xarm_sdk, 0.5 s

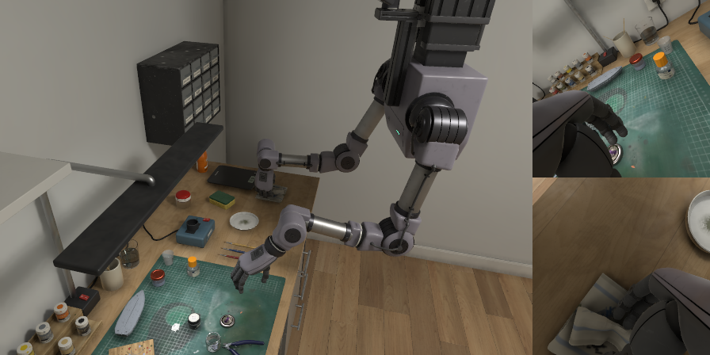R 450 -321 39, -18 -68 -71, 19 69 -70, 37, tips 15 20 124, 23 74 125, 5 70 125, -13 73 123, -34 75 110. L 499 300 103, 0 0 -100, -98 -18 0, 55, tips 15 -11 124, 24 -82 125, 5 -82 126, -14 -82 122, -36 -83 109. Base. Camera 461 1143 960, 1 -86 -51, -100 -3 4
right.set_servo_cartesian([449.5, -321.0, 39.4, -135.5, 0.0, 164.9])
right.set_gripper_position(329)
right.move_thumb(15.2, 19.9, 124.2)
right.move_index(22.9, 73.7, 125.4)
right.move_middle(5.0, 70.3, 124.9)
right.move_ring(-13.1, 73.2, 122.5)
right.move_little(-33.8, 74.6, 109.6)
left.set_servo_cartesian([499.4, 299.7, 103.0, -179.8, -0.1, -79.9])
left.set_gripper_position(490)
left.move_thumb(14.7, -11.4, 124.4)
left.move_index(23.6, -81.6, 125.2)
left.move_middle(5.0, -81.9, 125.6)
left.move_ring(-13.9, -82.0, 121.8)
left.move_little(-35.5, -82.6, 109.1)
base.move(0.0, 0.0, 0.0)

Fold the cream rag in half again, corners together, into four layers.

right.set_servo_cartesian([448.5, -322.8, 43.2, -137.1, 0.0, 164.9])
right.set_gripper_position(361)
right.move_thumb(15.0, 18.8, 125.1)
right.move_index(23.0, 74.1, 125.5)
right.move_middle(5.0, 74.8, 125.2)
right.move_ring(-13.0, 75.0, 121.6)
right.move_little(-33.8, 74.2, 109.9)
left.set_servo_cartesian([499.2, 299.3, 102.9, -179.8, -0.1, -79.9])
left.move_thumb(14.8, -12.0, 124.4)
left.move_index(23.7, -81.0, 125.2)
left.move_middle(5.0, -82.0, 125.6)
left.move_ring(-14.0, -81.3, 121.8)
left.move_little(-35.7, -82.8, 109.1)
base.move(-0.1, -0.2, 0.0)
